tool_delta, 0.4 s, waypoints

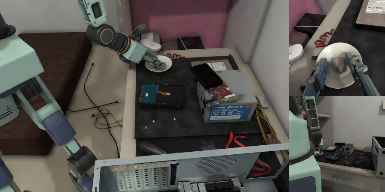R 18 523 727, 60 69 41, 56 0 -83, 44. Camera 573, -4 70 71, 100 6 0

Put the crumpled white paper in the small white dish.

R507501479500500500509
